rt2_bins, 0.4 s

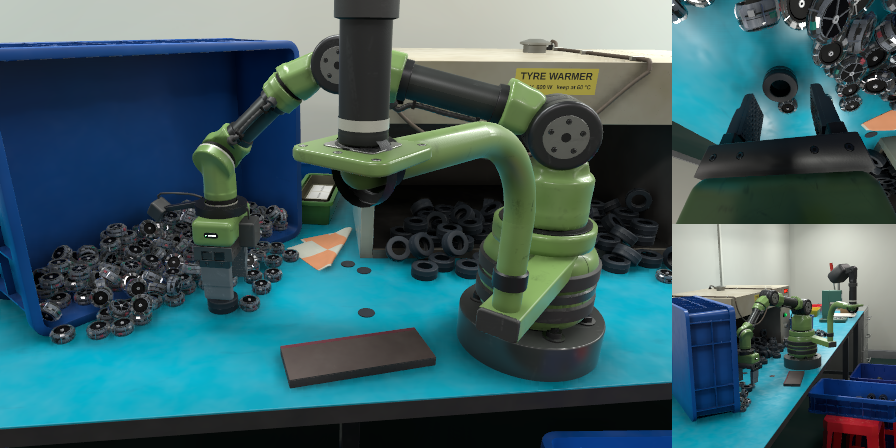R 367 192 29, 0 0 -100, 53 -85 0, 60. Camera -170 618 374, 58 -73 -36, -78 -63 1

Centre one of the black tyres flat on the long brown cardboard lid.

0 130 131 110 128 128 128 93
